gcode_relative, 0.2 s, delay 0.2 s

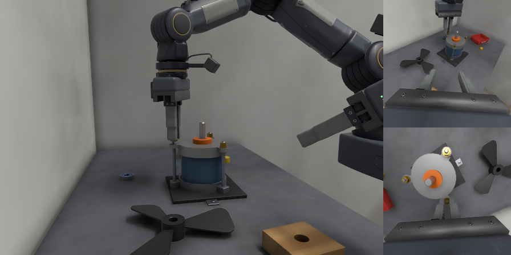R 572 -296 128, 0 0 -100, 64 77 0, 12. L 443 -36 157, 35 -77 -53, -91 -41 0, 56. Base. Camera 790 266 235, -42 -90 -15, -91 42 -1

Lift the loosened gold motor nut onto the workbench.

T1 G91 G1 X-0.8 Y-0.2 Z0.4 A0.0 B0.0 C0.2 S0.4
